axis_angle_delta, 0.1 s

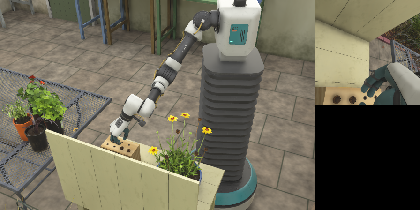R 446 -570 196, -27 2 -96, 59 -79 -19, 17, tips 15 32 123, 23 64 125, 6 64 124, -10 40 65, -21 39 59. Base. Camera 1596 -292 1269, -80 -7 -59, -7 100 -2

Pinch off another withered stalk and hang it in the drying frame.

position: 2.2 2.2 4.6; rotation: 0.59 -0.72 0.36 6.5; gripper: 2.4; thumb: 0.0 -0.5 0.1; index: 0.0 0.2 0.1; middle: 0.0 0.2 0.1; ring: 0.0 0.0 0.1; little: 0.0 0.0 0.1
base: 0.0 0.0 0.0
